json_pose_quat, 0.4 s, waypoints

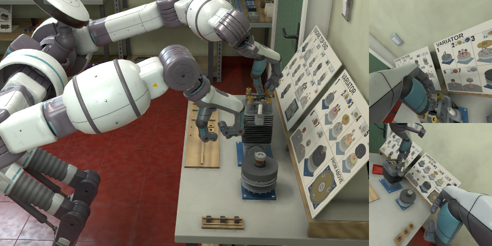R 719 -525 287, 0 0 -100, 94 34 0, 9, tips 24 37 133, 26 79 135, 9 54 93. L 865 -163 267, 4 3 -100, -82 -57 -5, 19, tips 22 -38 153, 33 -78 154, 9 -79 154. Base. Camera 686 -1513 896, -5 87 -49, 100 5 -1
{"right": {"position": [0.719, -0.525, 0.287], "rotation": [0.001, 0.576, 0.818, -0.001], "gripper": 0.009, "thumb": [0.024, 0.037, 0.133], "index": [0.026, 0.079, 0.135], "middle": [0.009, 0.054, 0.093]}, "left": {"position": [0.865, -0.163, 0.267], "rotation": [0.024, -0.887, 0.461, -0.010], "gripper": 0.019, "thumb": [0.022, -0.038, 0.153], "index": [0.033, -0.078, 0.154], "middle": [0.009, -0.079, 0.154]}, "base": [0.000, 0.000, 0.000]}

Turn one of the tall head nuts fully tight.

{"right": {"thumb": [0.024, 0.038, 0.133], "middle": [0.009, 0.054, 0.092]}, "left": {"position": [0.877, -0.176, 0.265], "rotation": [0.025, -0.887, 0.461, -0.012], "gripper": 0.017, "thumb": [0.021, -0.039, 0.153], "index": [0.034, -0.077, 0.154], "middle": [0.009, -0.077, 0.154]}}
